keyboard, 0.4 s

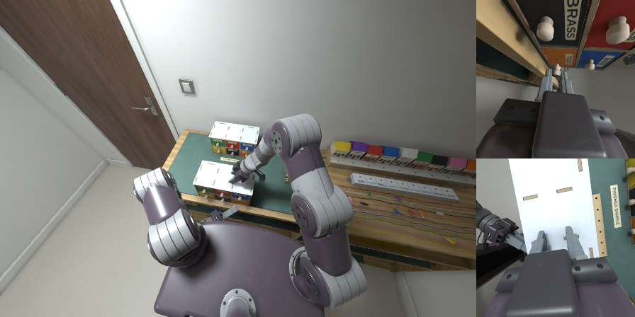R -25 693 394, -50 86 10, 20 1 98, 40. L -21 823 271, 81 18 55, 25 -97 -5, 16. Base. Camera 869, 0 81 59, 100 0 0

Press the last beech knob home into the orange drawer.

L> d14 f4 w6 x16
